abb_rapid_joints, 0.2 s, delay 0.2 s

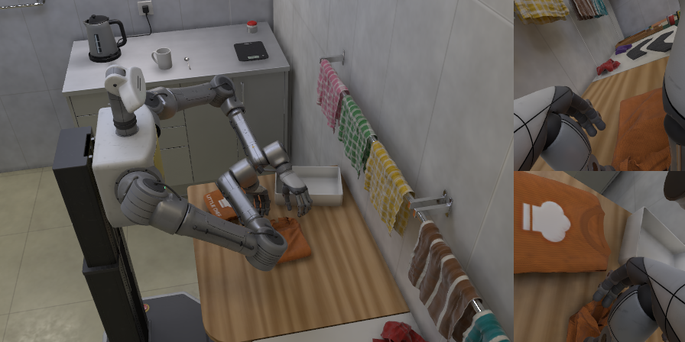R joints 56 20 -82 118 37 -91 42, 442 64 74, 0 -41 -91, 50 79 -36, 50, tips 13 17 134, 25 83 135, 7 83 135, -11 84 132. L joints 59 54 -93 107 40 -8 38, 589 64 74, 0 -32 -95, -50 82 -27, 50, tips 13 -18 134, 25 -84 135, 6 -84 135, -12 -85 132. Torso joints 787. Base. Camera 240 -1277 1400, 12 76 -63, 98 -18 -3
T_ROB_R: MoveAbsJ [55.9,19.8,-81.9,118.2,36.6,-90.7,42.2], vmax, fine, tool0;
T_ROB_R: g_MoveTo 49.7;
T_ROB_R: Set_thumb [13.2,17.5,133.8];
T_ROB_R: Set_index [25.0,83.3,135.2];
T_ROB_R: Set_middle [6.7,83.5,135.3];
T_ROB_R: Set_ring [-11.4,84.3,131.5];
T_ROB_L: MoveAbsJ [59.4,53.7,-92.8,106.5,40.1,-8.4,38.3], vmax, fine, tool0;
T_ROB_L: g_MoveTo 49.6;
T_ROB_L: Set_thumb [13.2,-17.9,134.0];
T_ROB_L: Set_index [24.7,-83.6,135.3];
T_ROB_L: Set_middle [6.2,-83.8,135.5];
T_ROB_L: Set_ring [-11.5,-84.5,131.5];
Set_torso [786.9];
Set_base [0.0,0.0,0.0];

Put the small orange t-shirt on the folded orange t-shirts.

T_ROB_R: MoveAbsJ [55.7,19.7,-81.6,118.2,36.6,-90.9,42.0], vmax, fine, tool0;
T_ROB_R: g_MoveTo 49.6;
T_ROB_R: Set_thumb [13.2,17.6,133.8];
T_ROB_R: Set_index [25.0,83.7,135.2];
T_ROB_R: Set_middle [6.8,83.6,135.3];
T_ROB_R: Set_ring [-11.5,84.7,131.0];
T_ROB_L: MoveAbsJ [59.4,53.7,-92.8,106.6,39.9,-8.4,38.5], vmax, fine, tool0;
T_ROB_L: g_MoveTo 49.8;
T_ROB_L: Set_thumb [13.4,-17.5,134.2];
T_ROB_L: Set_index [24.9,-84.2,135.8];
T_ROB_L: Set_middle [6.8,-83.2,135.3];
T_ROB_L: Set_ring [-11.6,-84.6,131.5];
Set_torso [830.8];
